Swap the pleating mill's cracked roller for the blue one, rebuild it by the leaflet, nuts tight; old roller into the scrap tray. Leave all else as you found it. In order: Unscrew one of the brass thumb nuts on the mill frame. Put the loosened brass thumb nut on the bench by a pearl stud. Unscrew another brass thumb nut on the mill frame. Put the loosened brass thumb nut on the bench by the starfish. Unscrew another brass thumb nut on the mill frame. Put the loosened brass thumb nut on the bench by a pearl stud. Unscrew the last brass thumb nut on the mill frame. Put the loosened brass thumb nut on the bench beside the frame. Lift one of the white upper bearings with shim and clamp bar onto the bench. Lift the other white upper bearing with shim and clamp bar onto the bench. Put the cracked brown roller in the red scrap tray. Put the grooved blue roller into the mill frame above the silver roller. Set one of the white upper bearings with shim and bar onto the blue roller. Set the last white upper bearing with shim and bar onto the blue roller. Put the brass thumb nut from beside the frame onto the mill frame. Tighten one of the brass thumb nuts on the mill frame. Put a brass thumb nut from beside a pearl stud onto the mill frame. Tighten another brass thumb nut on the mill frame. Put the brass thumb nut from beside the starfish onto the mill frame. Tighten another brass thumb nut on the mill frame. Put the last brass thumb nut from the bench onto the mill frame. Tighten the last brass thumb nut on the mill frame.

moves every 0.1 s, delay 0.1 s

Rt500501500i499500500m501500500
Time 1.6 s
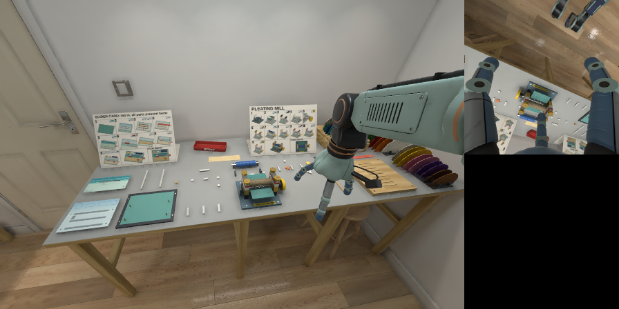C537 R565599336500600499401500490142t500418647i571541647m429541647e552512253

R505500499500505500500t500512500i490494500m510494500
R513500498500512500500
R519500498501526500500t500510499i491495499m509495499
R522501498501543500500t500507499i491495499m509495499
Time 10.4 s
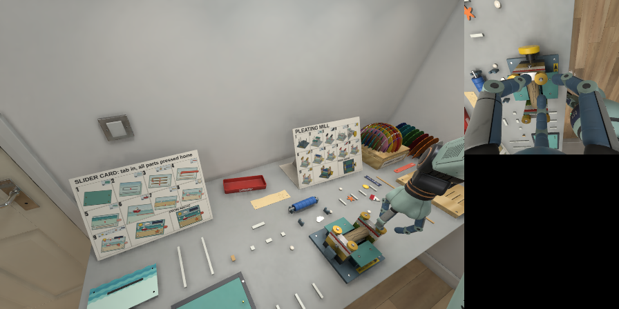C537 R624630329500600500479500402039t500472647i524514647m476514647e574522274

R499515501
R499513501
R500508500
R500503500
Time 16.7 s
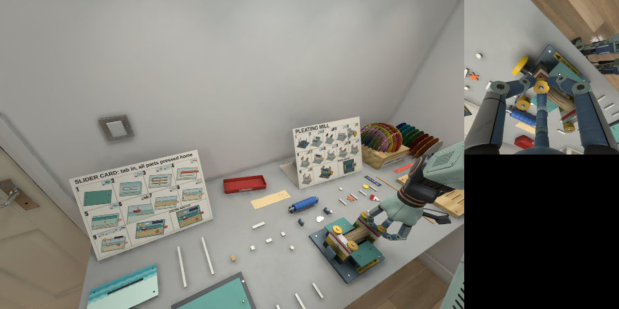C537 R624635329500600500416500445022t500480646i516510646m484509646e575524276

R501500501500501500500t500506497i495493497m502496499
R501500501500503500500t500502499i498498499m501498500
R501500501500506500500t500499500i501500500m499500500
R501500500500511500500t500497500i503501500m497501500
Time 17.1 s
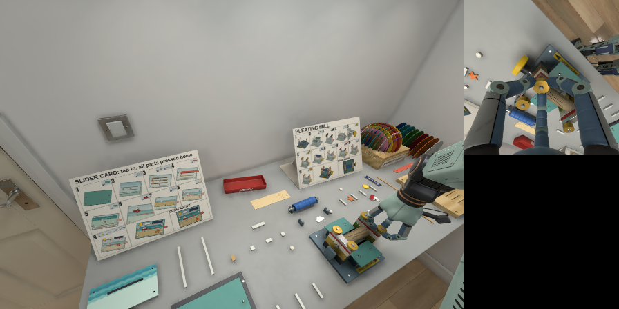C537 R624635329500600500416500446022t500480646i516510646m484510646e575524276

R501500500500528500500t500495500i504502500m496502500
R501500500500544500500i503501500
R500500500501552500500
R500500500501553500500i502501500m498501500
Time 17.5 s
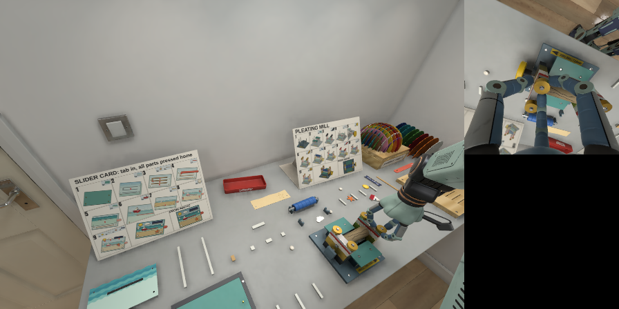C537 R624635329500600500402500483031t500476646i520512646m480512646e575524276

R500500500500553501500t500499500m498501500
R500500500500553501500i502501500
R500500500500553500500
R500500500500553500500m499500500
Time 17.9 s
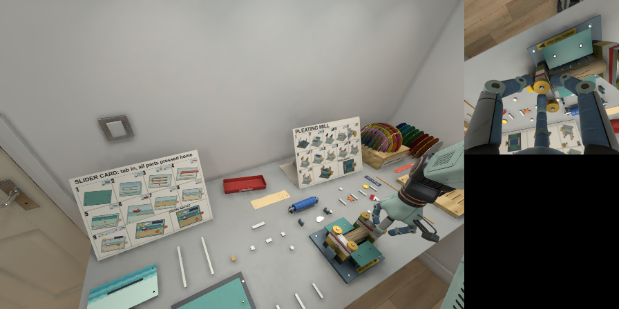C537 R624635329500600500424500566035t500474646i522513646m478513646e575524276

R500500500500553500500
R500500500500553501500
R500500500500553501500
R500500500500552500500
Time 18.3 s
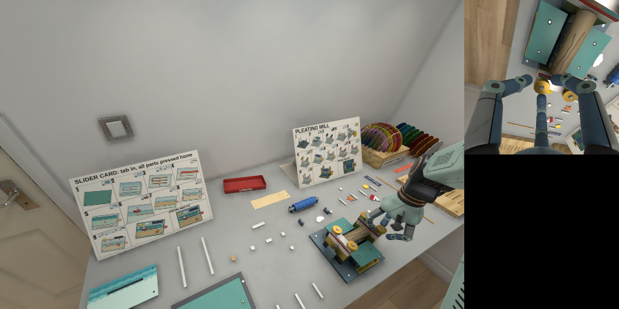C537 R624635329500600500494500600036t500474646i522513646m478513646e575524276

R500500500500553500500
R500500500501553500500
R500500500501553500500
R500500500500552500500
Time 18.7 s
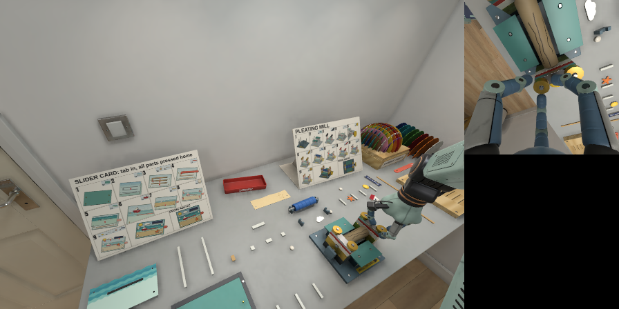C537 R624635329500600500567500574036t500474646i522513646m478513646e575524276

R500500500500553500500
R500500500500553500500
R500500500501553501500
R500500500501553501500
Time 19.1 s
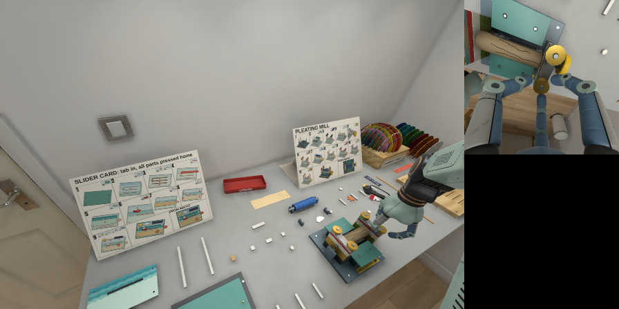C537 R624635329500600500599500513036t500474646i522513646m478513646e575524276

R500500500500553500500
R500500500500553500500
R499500500500553500500
R500500500500550500500
